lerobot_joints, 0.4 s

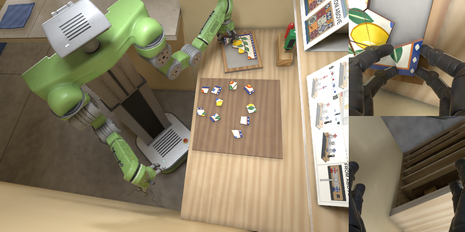R joints 1 -48 94 70 112 158 10, 391 -199 973, 0 0 -100, -19 98 0, 126, tips 18 -74 147, 18 74 147, -18 74 147, -18 -74 147. L joints 96 14 39 62 127 144 87, 47 703 931, 6 6 -100, -52 -85 -8, 34, tips 18 24 147, 18 -26 146, -18 -20 146, -18 20 146. Torso joints 739. Base. Camera 690 -50 2050, -40 13 -91, 66 73 -18
{"right_j1.pos": 0.6, "right_j2.pos": -47.7, "right_j3.pos": 93.5, "right_j4.pos": 70.5, "right_j5.pos": 111.6, "right_j6.pos": 157.6, "right_j7.pos": 10.1, "right_grip.pos": 100, "right_thumb_x.pos": 18.4, "right_thumb_y.pos": -73.8, "right_thumb_z.pos": 146.7, "right_index_x.pos": 18.4, "right_index_y.pos": 73.7, "right_index_z.pos": 146.7, "right_middle_x.pos": -18.4, "right_middle_y.pos": 73.7, "right_middle_z.pos": 146.7, "right_ring_x.pos": -18.4, "right_ring_y.pos": -73.6, "right_ring_z.pos": 146.7, "left_j1.pos": 95.5, "left_j2.pos": 14.2, "left_j3.pos": 38.7, "left_j4.pos": 61.6, "left_j5.pos": 126.8, "left_j6.pos": 144.0, "left_j7.pos": 87.4, "left_grip.pos": 27, "left_thumb_x.pos": 18.5, "left_thumb_y.pos": 24.1, "left_thumb_z.pos": 146.6, "left_index_x.pos": 18.4, "left_index_y.pos": -26.1, "left_index_z.pos": 146.3, "left_middle_x.pos": -18.4, "left_middle_y.pos": -19.6, "left_middle_z.pos": 146.1, "left_ring_x.pos": -18.4, "left_ring_y.pos": 19.9, "left_ring_z.pos": 146.0, "t1.pos": 739.4, "forward.pos": 0.0, "left.pos": 0.0, "turn_left.pos": 0.0}

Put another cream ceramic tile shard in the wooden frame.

{"right_j1.pos": 0.6, "right_j2.pos": -47.8, "right_j3.pos": 93.5, "right_j4.pos": 70.5, "right_j5.pos": 111.6, "right_j6.pos": 157.5, "right_j7.pos": 10.1, "right_grip.pos": 100, "right_thumb_x.pos": 18.4, "right_thumb_y.pos": -73.8, "right_thumb_z.pos": 146.7, "right_index_x.pos": 18.4, "right_index_y.pos": 73.6, "right_index_z.pos": 146.7, "right_middle_x.pos": -18.4, "right_middle_y.pos": 73.6, "right_middle_z.pos": 146.7, "right_ring_x.pos": -18.4, "right_ring_y.pos": -73.6, "right_ring_z.pos": 146.7, "left_j1.pos": 96.8, "left_j2.pos": 16.5, "left_j3.pos": 35.5, "left_j4.pos": 61.6, "left_j5.pos": 129.5, "left_j6.pos": 140.1, "left_j7.pos": 89.7, "left_grip.pos": 15, "left_thumb_x.pos": 18.5, "left_thumb_y.pos": 14.6, "left_thumb_z.pos": 144.0, "left_index_x.pos": 18.4, "left_index_y.pos": -11.9, "left_index_z.pos": 142.7, "left_middle_x.pos": -18.4, "left_middle_y.pos": -6.8, "left_middle_z.pos": 141.8, "left_ring_x.pos": -18.4, "left_ring_y.pos": 7.2, "left_ring_z.pos": 141.7, "t1.pos": 739.4, "forward.pos": 0.0, "left.pos": 0.0, "turn_left.pos": 0.0}
